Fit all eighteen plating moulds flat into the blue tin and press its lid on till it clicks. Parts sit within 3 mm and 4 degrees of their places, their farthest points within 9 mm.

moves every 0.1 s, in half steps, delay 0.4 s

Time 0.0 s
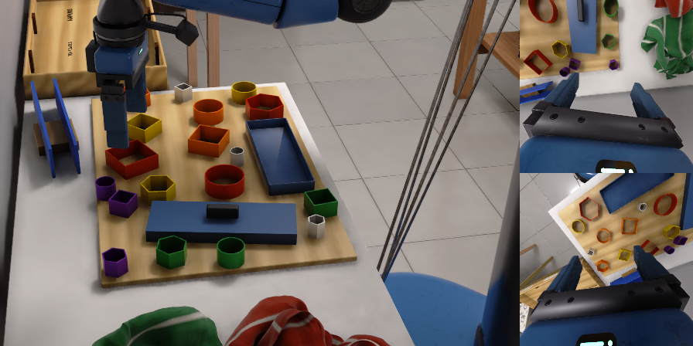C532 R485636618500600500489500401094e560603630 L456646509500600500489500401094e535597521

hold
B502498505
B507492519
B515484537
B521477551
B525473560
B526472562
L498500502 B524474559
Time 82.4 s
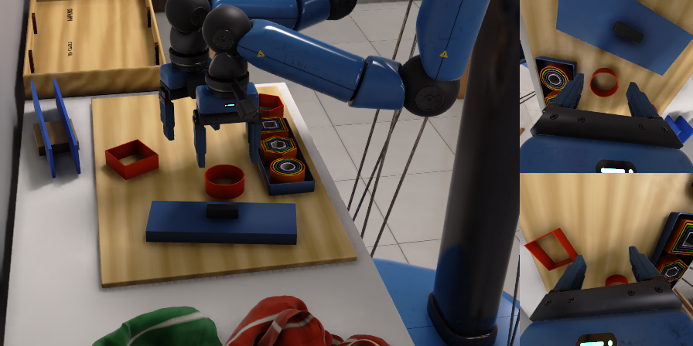C532 R470690585501600500588500547078e536640633 L490685552500600500402500480078e567644544

R457506478499488502500
R477504487499492502500
R492502493
hold
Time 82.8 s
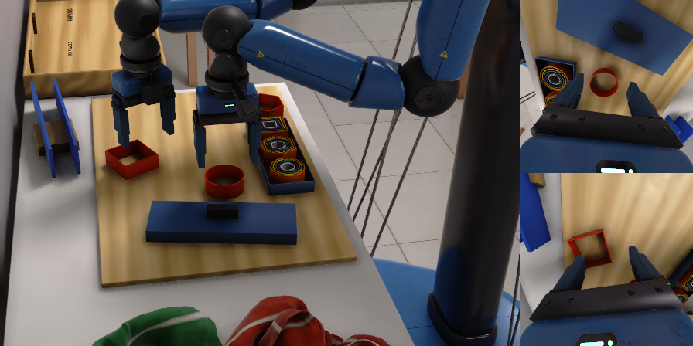C532 R451691579501600500581499558078e519632623 L490685552500600500402500480078e567644544

R500498500
hold
R500500500
R500504500
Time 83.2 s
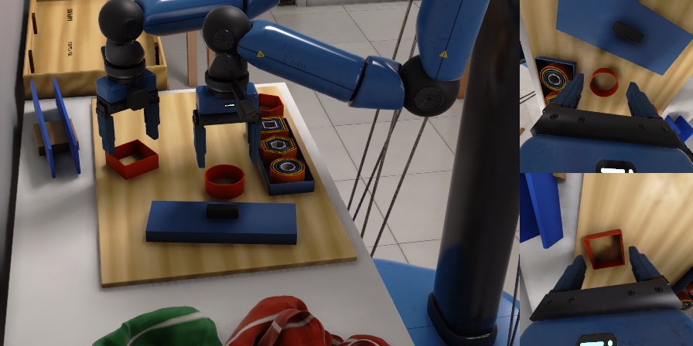C532 R446692577500600500578500562078e513627620 L490685552500600500402500480078e567644544

R501508498
R501514498
R500518500
R500518500
R500518500
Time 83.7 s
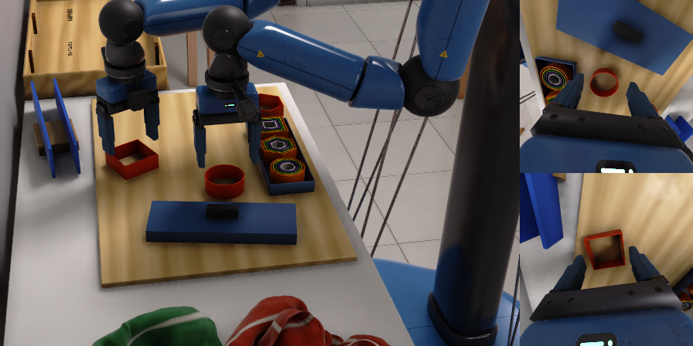C532 R446692577500600500578500562078e513627620 L490685552500600500402500480078e567644544

R500512500
R502508501
hold
hold
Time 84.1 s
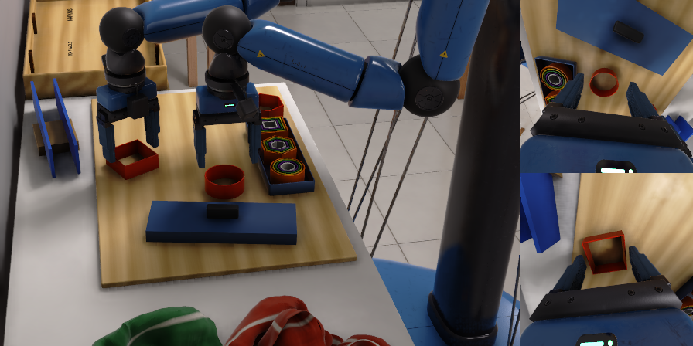C532 R446696577500600500578500562078e512627619 L490685552500600500402500480078e567644544

R500498500500498500486
hold
hold
R500500500
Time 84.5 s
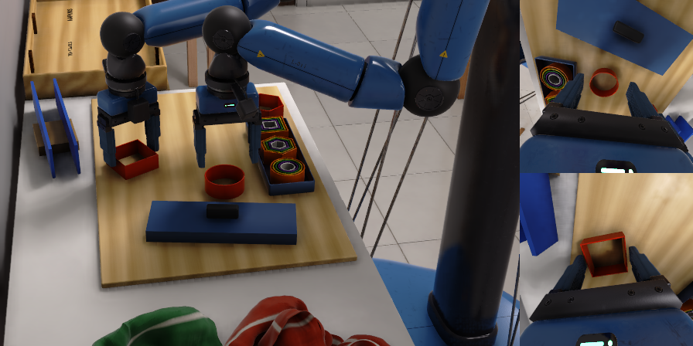C532 R446698577500600500578500562078e512627619 L490685552500600500402500480078e567644544

hold
hold
R500496500
R500484500500500500495 L500500506
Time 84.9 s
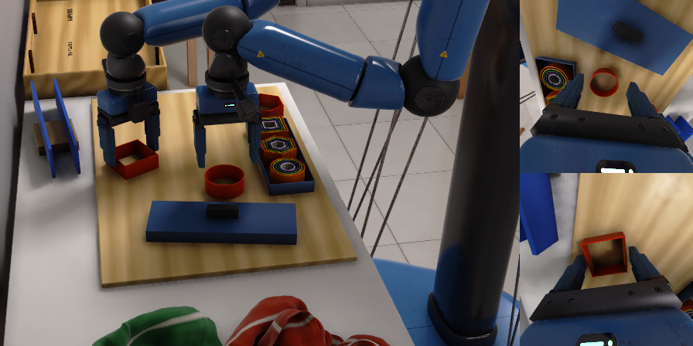C532 R446698577500600500578500563076e512627619 L490685552500600500402500480078e567644544

R502468501 L498502512
R503454503500502500500 L497508518
R505448506500506500500 L495516522
R513460512500508500500 L497522524
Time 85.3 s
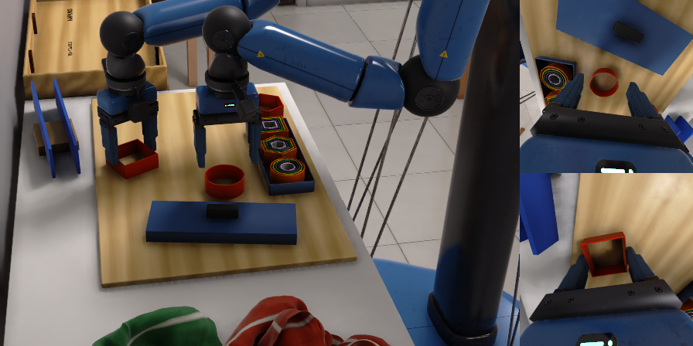C532 R446697577500600500578500563068e512627619 L490685552500600500402500480078e567644544

R527478521501508498500 L497526522
R546490535501512498500 L497522516500502500500
R563496547500516500500 L497514510
R578498553500518500500
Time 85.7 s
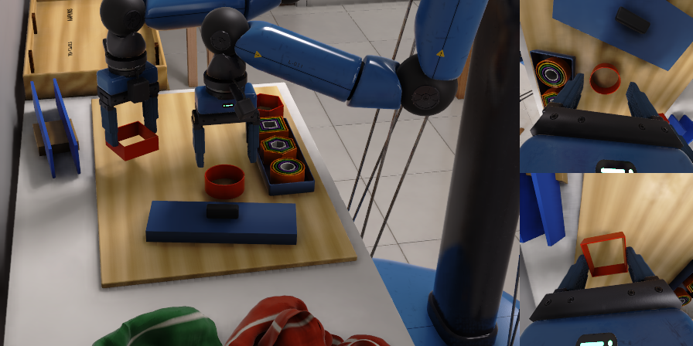C532 R446687578499600500580500561068e514628620 L489687556500600500402500480078e567643544

R587498556500518500500 L502500501
R593500552501518498500
R593502545501516498500
R593502537501516498500 L500500500
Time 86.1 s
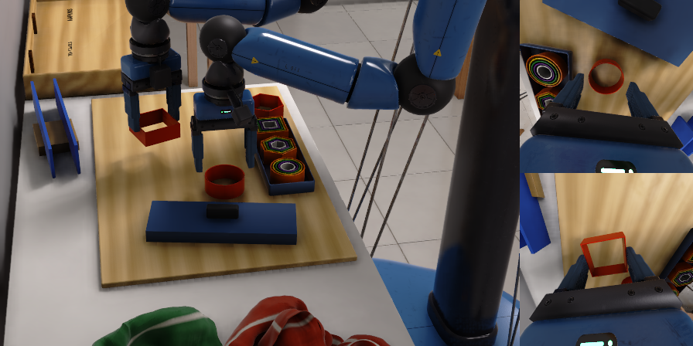C532 R458685586500600500585500552068e523635627 L488692559500600500402500481078e566643545

R595502532501518498500
R597502526500518500500
R596504521500516500500
R583506515501516498500
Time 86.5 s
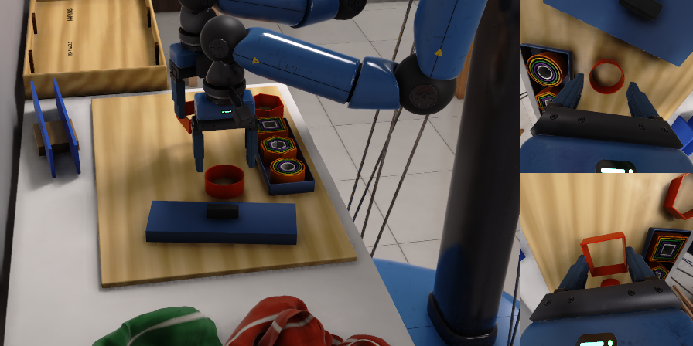C532 R478685597500600500591500541068e542642638 L488692559500600500402500481078e566643545

R567508508501516498500
R545510503501512498500
R527508500500508500500
R513504500
